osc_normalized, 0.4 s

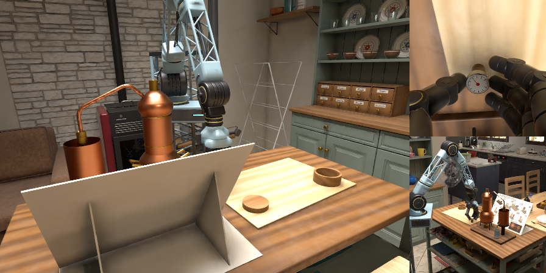R 539 255 61, 0 0 -100, 88 48 1, 30, tips 0 -28 176, 30 23 178, 0 26 179, -30 23 178. Camera 1348 331 436, -95 -13 -28, -12 99 -3

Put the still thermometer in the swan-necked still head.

[0.000, 0.000, 0.000, 0.000, 0.000, 0.000, 0.81, 0.000, 0.002, -0.011, 0.000, -0.022, -0.006, 0.000, -0.025, -0.009, 0.000, -0.022, -0.008]
